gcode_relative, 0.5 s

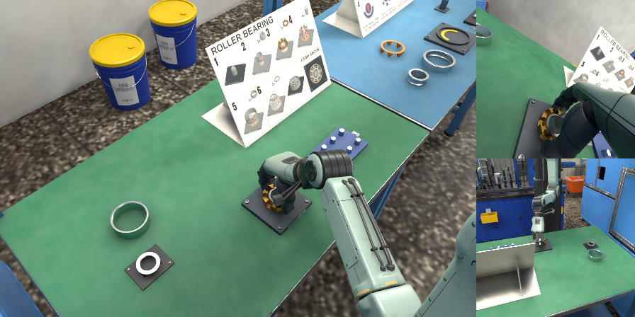R 467 -145 40, 0 0 -100, 97 -25 0, 66, tips 19 12 149, 31 95 150, 8 99 150, -13 52 67. Camera 108 288 818, 50 -43 -76, -64 -77 1

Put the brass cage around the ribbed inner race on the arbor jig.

G91 G1 X0.3 Y-0.1 Z-8.6 A0.0 B0.0 C0.0 S68.1
M100 (thumb) 0.4 -14.1 1.0
M100 (index) 0.8 4.9 0.7
M100 (middle) -0.2 9.0 1.6
